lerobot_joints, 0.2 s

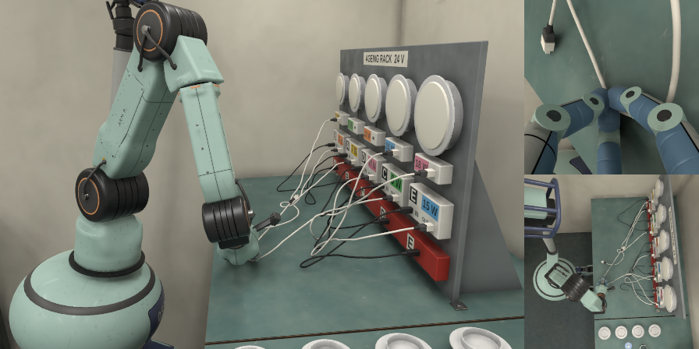R joints 40 16 137 -127 -65 -168, 249 -28 814, 11 74 -66, -8 -66 -75, 0, tips 0 -8 150, 7 0 149, -5 0 148. Torso joints 128. Base. Camera 250 -867 1252, 5 96 -29, 100 -7 -4
{"j1.pos": 40.5, "j2.pos": 15.8, "j3.pos": 137.2, "j4.pos": -127.3, "j5.pos": -65.0, "j6.pos": -168.1, "grip.pos": 0, "thumb_x.pos": 0.0, "thumb_y.pos": -8.2, "thumb_z.pos": 149.6, "index_x.pos": 6.6, "index_y.pos": -0.3, "index_z.pos": 148.5, "middle_x.pos": -5.4, "middle_y.pos": 0.4, "middle_z.pos": 147.7, "t1.pos": 128.0, "forward.pos": 0.0, "left.pos": 0.0, "turn_left.pos": 0.0}

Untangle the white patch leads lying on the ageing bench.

{"j1.pos": 41.5, "j2.pos": 16.2, "j3.pos": 136.6, "j4.pos": -128.2, "j5.pos": -65.0, "j6.pos": -168.3, "grip.pos": 8, "thumb_x.pos": 0.0, "thumb_y.pos": 10.7, "thumb_z.pos": 140.3, "index_x.pos": -13.5, "index_y.pos": -8.1, "index_z.pos": 136.5, "middle_x.pos": 12.4, "middle_y.pos": -6.6, "middle_z.pos": 136.8, "t1.pos": 127.8, "forward.pos": -0.1, "left.pos": 0.0, "turn_left.pos": 0.0}
